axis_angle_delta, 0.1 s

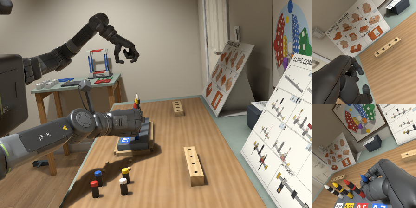R 487 -80 112, 7 96 -28, 100 -8 0, 0, tips 13 48 120, 17 55 124, 6 41 78, -10 41 58, -21 39 53. L 443 418 215, 0 0 -100, -100 0 0, 15, tips 17 -26 107, 17 -68 108, 6 -43 74, -9 -40 66, -21 -39 59. Base. Camera 581 -996 371, -2 97 -24, 100 0 -10

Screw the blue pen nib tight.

right position: 0.2 -0.3 -0.1; rotation: -0.22 -0.53 -0.82 0.2; gripper: 0.0; thumb: 1.0 4.0 -3.3; index: 0.8 -4.0 -2.8; middle: -0.1 0.9 1.5; ring: 0.0 -0.1 0.1; little: 0.0 0.0 0.0
left position: 0.0 0.0 0.0; gripper: 1.5; middle: 0.0 0.0 0.0; ring: 0.0 0.0 0.0; little: 0.0 0.0 0.0
base: 0.0 0.0 0.0
